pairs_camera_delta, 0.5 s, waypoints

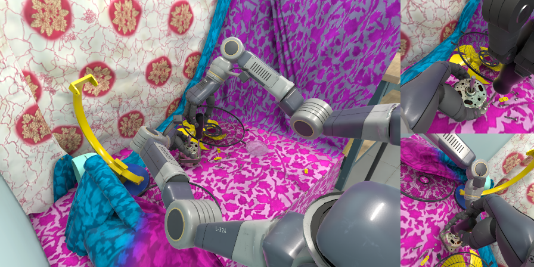R -1 -39 873, -4 82 58, -87 26 -43, 20, tips 15 30 124, 23 64 125, 6 65 125, -10 43 56, -22 42 51. L -42 52 971, 63 50 59, 28 56 -78, 68, tips 15 -6 125, 23 -88 125, 6 -89 126, -11 -43 56, -22 -42 51. Camera 675, -2 -81 -59

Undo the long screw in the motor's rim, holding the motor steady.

R: position x=+8 y=-1 z=+4 rotation rx=-0.5 ry=-18.1 rz=-7.6 grip=-14 thumb thumb_x=+0 thumb_y=+1 thumb_z=+0 index index_x=+0 index_y=-1 index_z=+0 middle middle_x=+0 middle_y=-1 middle_z=+0 ring ring_x=+0 ring_y=-1 ring_z=+0 little little_x=+1 little_y=-1 little_z=+1 | L: position x=+0 y=+0 z=+0 rotation rx=-0.1 ry=+0.0 rz=+0.0 grip=-15 thumb thumb_x=+2 thumb_y=-43 thumb_z=-9 index index_x=-1 index_y=+20 index_z=-1 middle middle_x=+0 middle_y=+23 middle_z=-5 ring ring_x=+0 ring_y=+0 ring_z=+0 little little_x=+1 little_y=+1 little_z=+1
